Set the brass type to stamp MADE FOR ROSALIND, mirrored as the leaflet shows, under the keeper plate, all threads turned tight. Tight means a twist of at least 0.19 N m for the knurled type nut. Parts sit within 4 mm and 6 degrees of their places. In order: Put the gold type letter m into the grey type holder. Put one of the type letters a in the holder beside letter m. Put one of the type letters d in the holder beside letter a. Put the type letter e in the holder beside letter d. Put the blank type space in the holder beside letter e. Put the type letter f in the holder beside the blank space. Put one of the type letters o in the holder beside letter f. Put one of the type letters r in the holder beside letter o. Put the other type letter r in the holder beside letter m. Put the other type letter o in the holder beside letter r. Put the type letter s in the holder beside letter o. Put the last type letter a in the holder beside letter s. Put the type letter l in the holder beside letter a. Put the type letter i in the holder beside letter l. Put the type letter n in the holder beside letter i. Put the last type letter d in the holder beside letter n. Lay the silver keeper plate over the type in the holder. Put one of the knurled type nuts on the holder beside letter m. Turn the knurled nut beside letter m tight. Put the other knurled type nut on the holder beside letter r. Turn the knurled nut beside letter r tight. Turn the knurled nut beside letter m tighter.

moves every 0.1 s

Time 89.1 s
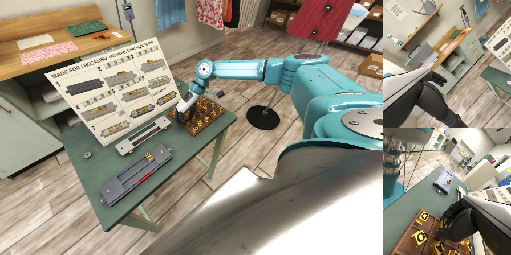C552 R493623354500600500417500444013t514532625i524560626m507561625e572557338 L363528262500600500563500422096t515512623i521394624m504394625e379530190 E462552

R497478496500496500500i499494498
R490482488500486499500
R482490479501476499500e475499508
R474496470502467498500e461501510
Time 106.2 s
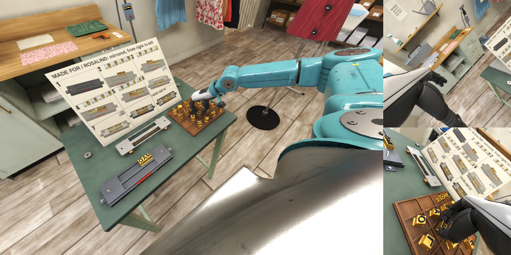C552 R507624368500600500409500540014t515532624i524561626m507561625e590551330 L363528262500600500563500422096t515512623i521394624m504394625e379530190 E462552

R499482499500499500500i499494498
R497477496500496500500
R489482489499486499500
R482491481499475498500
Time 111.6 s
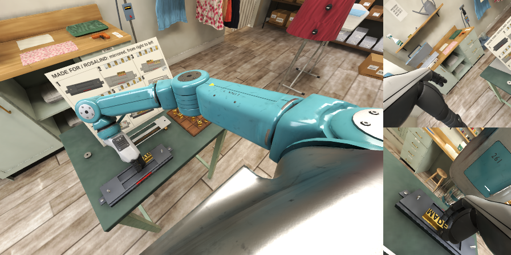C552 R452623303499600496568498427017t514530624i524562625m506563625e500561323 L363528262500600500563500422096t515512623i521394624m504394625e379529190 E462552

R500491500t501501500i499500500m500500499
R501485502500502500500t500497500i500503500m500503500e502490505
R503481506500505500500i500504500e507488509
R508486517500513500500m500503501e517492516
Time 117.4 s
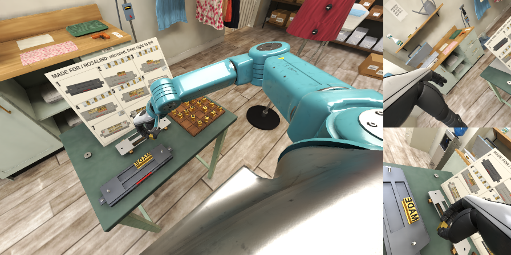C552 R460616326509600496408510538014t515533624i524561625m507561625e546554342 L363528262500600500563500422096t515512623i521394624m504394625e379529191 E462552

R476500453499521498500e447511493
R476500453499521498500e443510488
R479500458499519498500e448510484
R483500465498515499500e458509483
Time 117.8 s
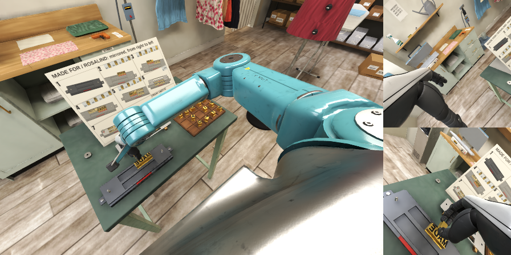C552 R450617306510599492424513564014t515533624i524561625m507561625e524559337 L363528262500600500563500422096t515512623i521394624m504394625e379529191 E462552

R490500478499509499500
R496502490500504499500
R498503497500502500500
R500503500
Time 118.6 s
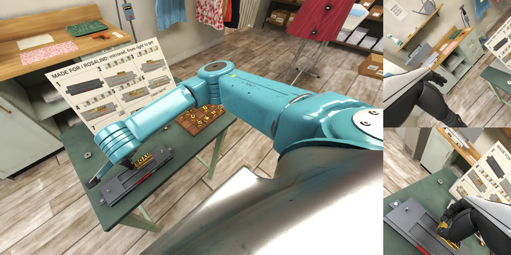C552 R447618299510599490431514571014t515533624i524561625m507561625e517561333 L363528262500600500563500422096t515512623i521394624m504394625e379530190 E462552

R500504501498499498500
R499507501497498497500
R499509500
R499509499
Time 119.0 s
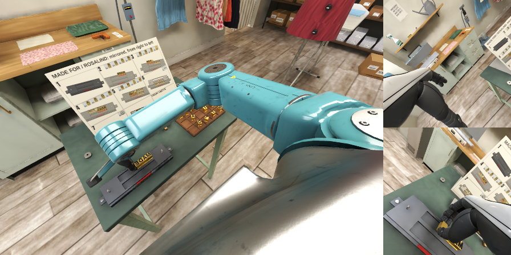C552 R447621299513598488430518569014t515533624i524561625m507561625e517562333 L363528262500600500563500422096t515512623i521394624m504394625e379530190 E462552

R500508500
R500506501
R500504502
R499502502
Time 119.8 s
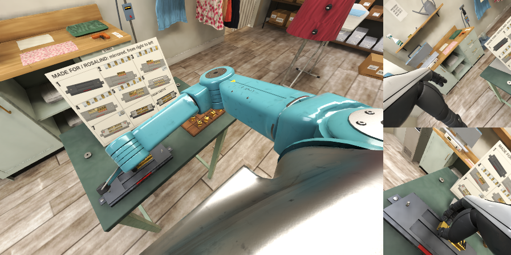C552 R448624300505600496429507570014t515532624i524561625m507561625e518565333 L363528262500600500563500422096t515512623i521394624m504394625e379530190 E462552

R502501499503500503500
hold
hold
R500501500t500507498i499496499
Rt500502500i500499500m500499500
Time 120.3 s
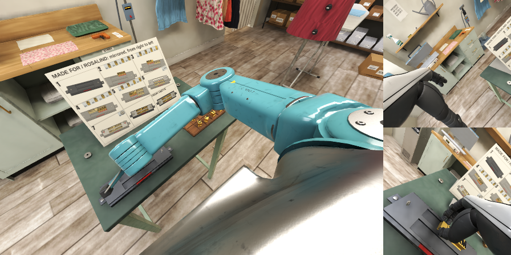C552 R448624300503600497429504570014t515532624i524561625m507561625e519566333 L363528262500600500563500422096t515512623i521394624m504394625e379530190 E462552

Rt500499500i500501500m500501500
R500500500t500499500i500502500m500502500
R500496500t500499500i500503500m500502500
R501491501500501500500t500501500i500501500m500499500
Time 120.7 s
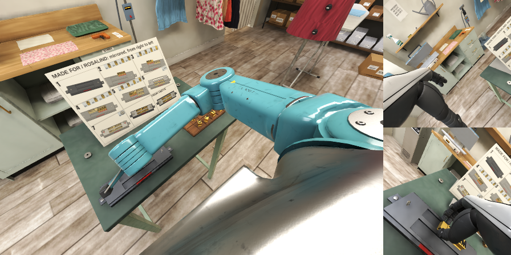C552 R448624300504600497429504570018t515530624i524563625m507563625e519566333 L363528262500600500563500422096t515512623i521394624m504394625e379530190 E462552

R502483503500502501500t500498500i500502500m500502500e500489504
R504480506500504501500t500496500i500504500m500504500
R512485517501510500500
R521493528501516500500m500503500
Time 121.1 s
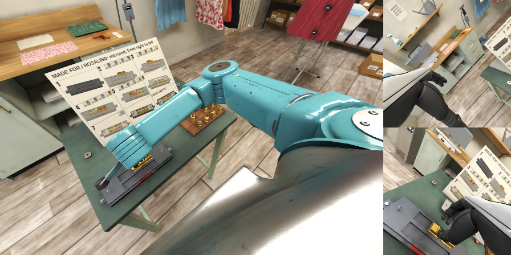C552 R451616304502600498435503576024t515527624i524566625m507566625e521562335 L363528262500600500563500422096t515512623i521394624m504394625e379530191 E462552

R527498537500521500500
R530500541500524500500e528498509
R532501542500525500500e528497507
R532501543501526500500e528498506
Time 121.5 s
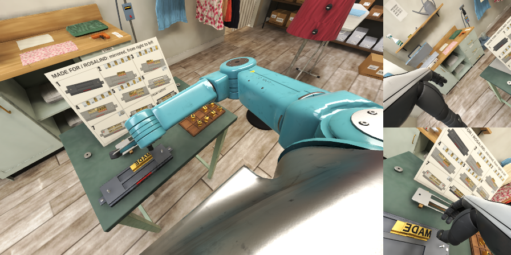C552 R463616321501600497464503593026t515527624i524567625m507567625e533561339 L363528262500600500562500422096t515512623i521394624m504394625e379530190 E462552

R532501543501526499500e526499504
R532500544501525499500e526497503
R532500543501525500500e525497502
R532500543501526500500e522497502
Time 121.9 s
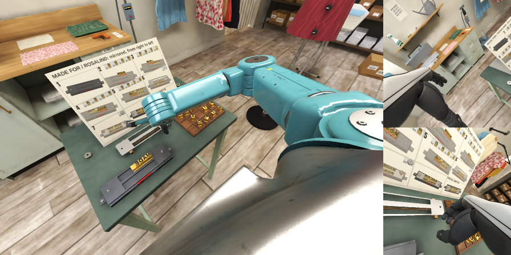C552 R477616340500600498502502600026t515527624i524567625m507567625e545560341 L363528262500600500563500422096t515512623i521394624m504394625e379530190 E462552

R531501543501525500500e520497501
R531500543501525499500e517497500
R532500542501525499500e515497500
R532500543501525500500e512497500
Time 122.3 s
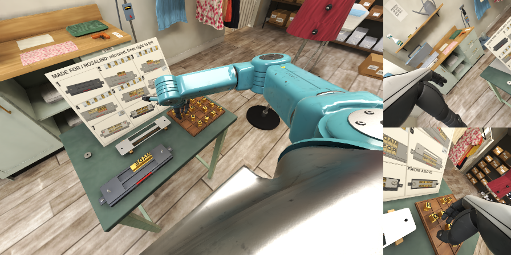C552 R490616359500600498539502592026t515527624i524567625m507567625e552559341 L363528262500600500563500422096t515512623i521394624m504394625e379530191 E462552

R531500544501526500500e509497500
R531500543501526499500e505497500
R532500543501525499500e501498500
R531500542501524500500e498497501
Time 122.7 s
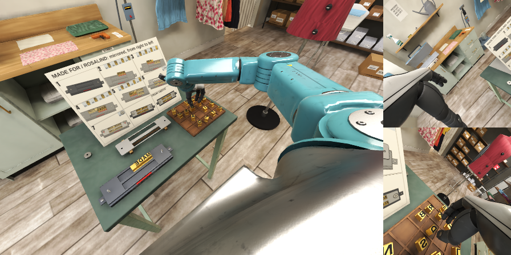C552 R504616378500600499571501570026t515527624i524567625m507567625e555558341 L363528262500600500562500422096t515512623i521394624m504394625e379530190 E462552

R528501537501522500500
R522500530501518499500
R513500519501511499500
R506501509501505500500
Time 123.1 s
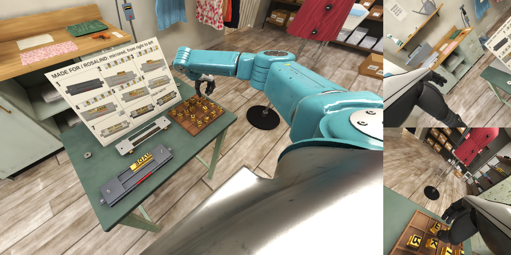C552 R513617391500600500587500549026t515527624i524567625m507567625e552557341 L363528262500600500563500422096t515512623i521394624m504394625e379530190 E462552

R502502503
R500503501
R500503500
hold
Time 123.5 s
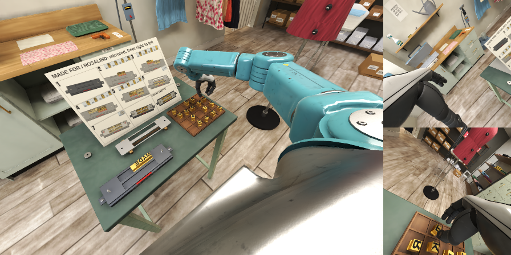C552 R513618392500600500588500548026t515527624i524567625m507567625e552558341 L363528262500600500563500422096t515512623i521394624m504394625e379530190 E462552

hold
hold
hold
R500503500
R500506500
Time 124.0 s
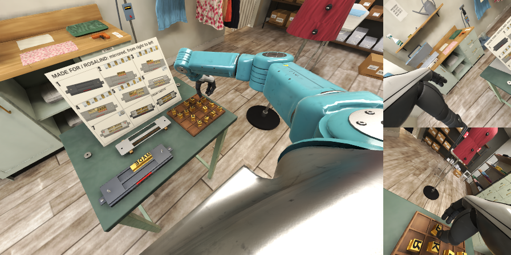C552 R514619392500600500588500548026t515527624i524567625m507567625e552558341 L363528262500600500563500422096t515512623i521394624m504394625e379530191 E462552

R500511500
R500514500499501500500
R500513500
R500510500t500504500i500498500m500497500
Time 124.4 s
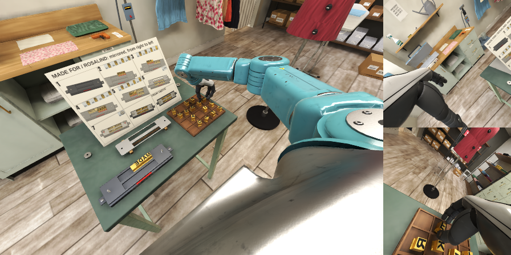C552 R514624392500600499588500547026t515527624i524567625m507567625e551560341 L363528262500600500563500422096t515512623i521394624m504394625e379530190 E462552

R500506500t500506500i500495500m500495500
R500503500m500495500
Rt500505500i500495500m500495500
R500501500t500502500i500495500m500495500
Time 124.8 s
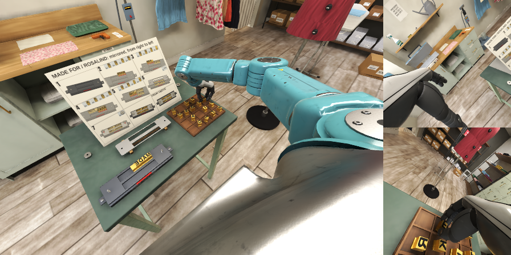C552 R514625392500600499588500547015t515532625i524562626m507562626e550561341 L363528262500600500563500422096t515512623i521394624m504394625e379530191 E462552

Rt500502499i500499499m500499499
Rt501506498i499498499m500498498
R500500500t501511497i499497499m499497498
R500496500t501511497i499496499m499496498
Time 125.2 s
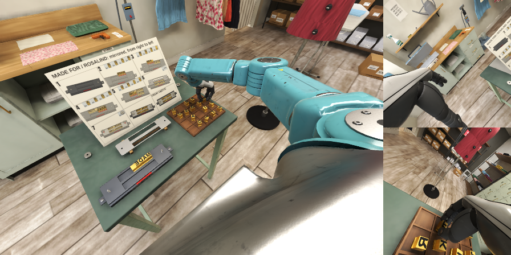C552 R514625392500600499588500547014t515533624i524562625m506562625e550561341 L363528262500600500563500422096t515512623i521394624m504394625e379530190 E462552

R500491500m500495498
R500482499500499500500i499495498
R498477497500496500500
R493482491500487500500
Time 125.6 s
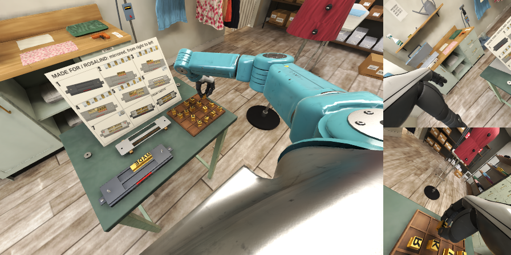C552 R513618391500600500586500551014t515533624i524561625m507562625e553559341 L363528262500600500563500422096t515512623i521394624m504394625e379530190 E462552

R489490485500477500500
R484496479499467501500e524492498
R481499475499461501500e526492497
R479500472499458501500e525494496
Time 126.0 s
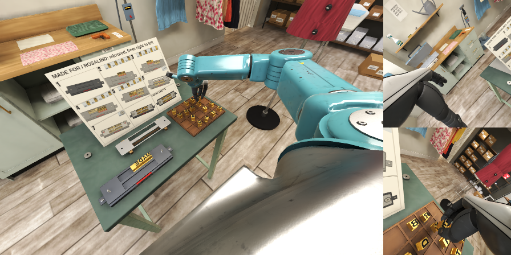C552 R506616381500600499549501587014t515533624i524561625m507562625e562556341 L363528262500600500563500422096t515512623i521394624m504394625e379530190 E462552

R479500471499457500500e524495495
R479500472498457500500
R479500472498457500500
R479501472498457500500
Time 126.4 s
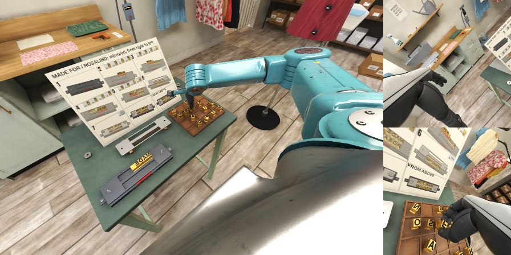C552 R497616369502600497487503599014t515533624i524561625m507562625e571554339 L363528262500600500562500422096t515512623i521394624m504394625e379530190 E462552

R479500473498457500500
R479500473498457500500
R479500472498458500500e506493499
R479500472498458500500
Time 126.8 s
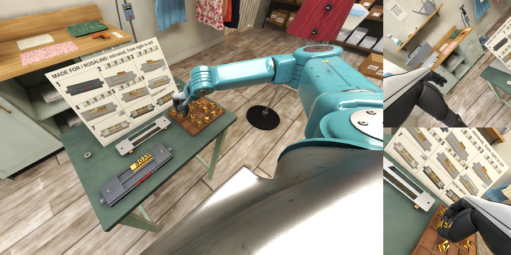C552 R488616356505600497430505571014t515533624i524561625m507562625e575552337 L363528262500600500563500422096t515512623i521394624m504394625e379530190 E462552

R478500472499457500500
R478500472499457500500
R478500473499457499500
R478500473499457499500
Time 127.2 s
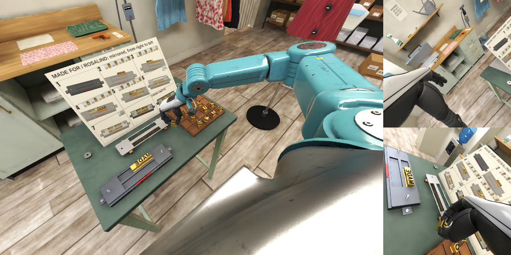C552 R479616344507600500401507514014t515533624i524561625m507562625e571551339 L363528262500600500563500422096t515512623i521394624m504394625e379530190 E462552

R478500472499457499500
R478499472499457499500e469500508
R479499472500457499500e464502507
R479500472500457499500e461505505
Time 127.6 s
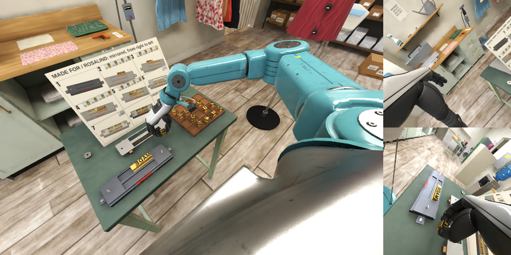C552 R470616331508600504413509452014t515533624i524561625m507562625e558552342 L363528262500600500563500422096t515512623i521394624m504394625e379530190 E462552

R479500471500457499500e457506503
R479500471501457499500e453506500
R479500472501457500500e451506496
R479500471501457500500e449504493
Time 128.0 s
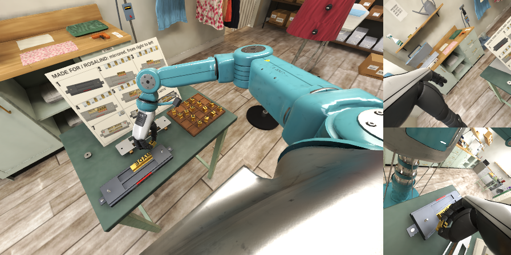C552 R461616319504600509459510409014t515533624i524561625m507562625e539555342 L363528262500600500563500422096t515512623i521394624m504394625e379530190 E462552

R480500471501457500500e447503489
R480500472502457500500e447501485
R479499472502457500500e447500480
R480500472502457500500e449499476
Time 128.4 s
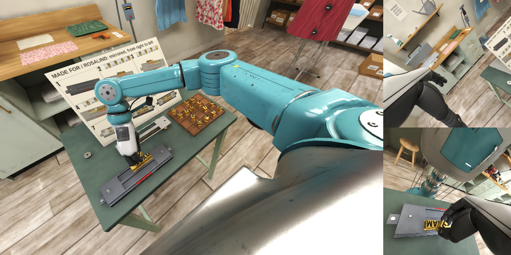C552 R452616306497599512523512403014t515533624i524561625m507562625e516555335 L363528262500600500563500422096t515512623i521394624m504394625e379529190 E462552

R480500472501459500500e452498473
R483500476501463500500e459497473
R486500480501470501500e469496477
R491500488501481501500e482498485
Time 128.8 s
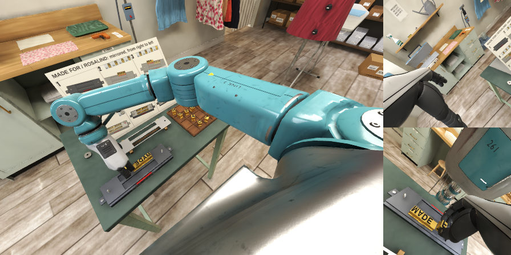C552 R445616296491599510567513426014t515533624i524561625m507562625e498554324 L363528262500600500563500422096t515512623i521394624m504394625e379529191 E462552

R496501495501491500500
R499502499
R500503500
R500503499
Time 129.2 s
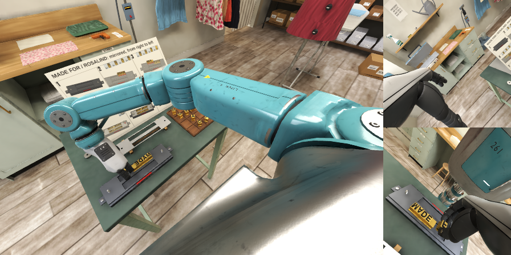C552 R445617296491599510570513430014t515533624i524561625m507562625e496554321 L363528262500600500563500422096t515512623i521394624m504394625e379529190 E462552

hold
hold
hold
R500503501499502501500
R499507501498504502500
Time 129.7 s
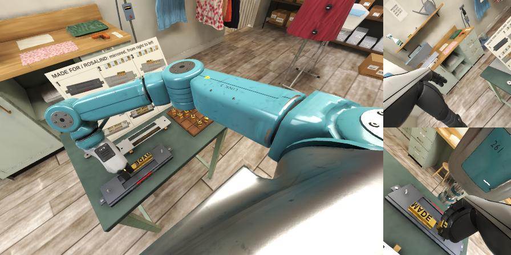C552 R445618296490599510569514429014t515533624i524561625m507562625e496555321 L363528262500600500563500422096t515512623i521394624m504394625e379529191 E462552

R500509501499503501500
R500509500
R500508500
R500506500
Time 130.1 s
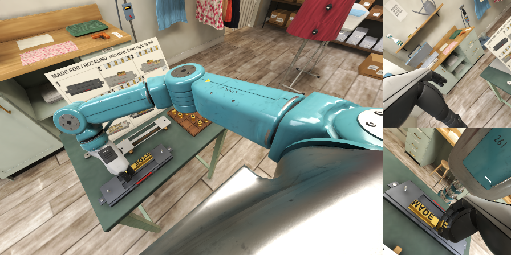C552 R445622296490599509567513427014t515533624i524561625m507562625e497557321 L363528262500600500563500422096t515512623i521394624m504394625e379529191 E462552

R502503500
R503501499
R501502501497500497500
R499503502493500494500
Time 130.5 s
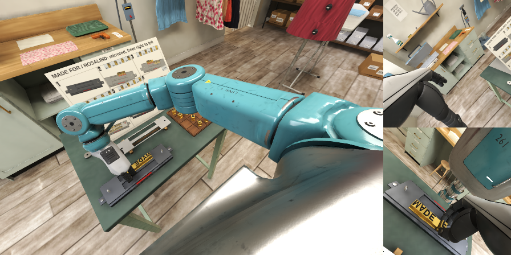C552 R445623296491599507567511427014t515533624i524561625m507562625e497558321 L363528262500600500563500422096t515512623i521394624m504394625e379529190 E462552

R499502503493500494500
R499501503494500495500
R499501502497500497500
hold
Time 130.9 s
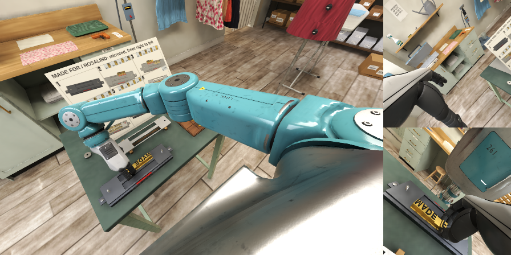C552 R445623297499600499567500426014t515533624i524561625m507562625e494560317 L363528262500600500563500422096t515512623i521394624m504394625e379529191 E462552

hold
Rt500508498i500497500m499497499
R500501500t500503500i500499500m500499500
Rt500499500i500501500m500501500
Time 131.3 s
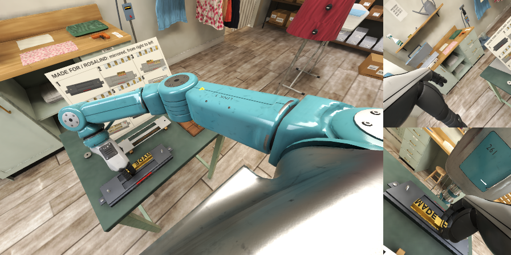C552 R445624297499600499567500426014t515533624i524562625m506562625e493560317 L363528262500600500563500422096t515512623i521394624m504394625e379529191 E462552

R500499500t500499500
R500496500t500498500i500502500m500502500
R501491501t500501500i500499500m500499500
R502484502500502500500t500498500i500502500m500502500
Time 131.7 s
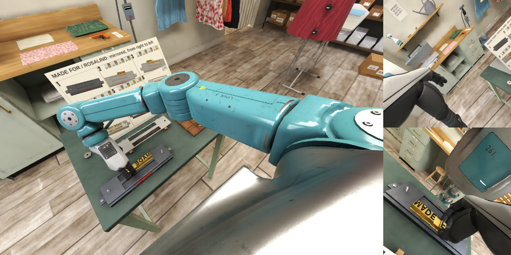C552 R445622297499600499567500426018t515531625i524563625m507563625e494559317 L363528262500600500563500422096t515512623i521394624m504394625e379529190 E462552

R503480505500506500500t500496500i500503500m500503500e507488511
R507486513500517499500m500504500e518491519
R513494521500527499500i500502500
R517498527499535500500t501498500
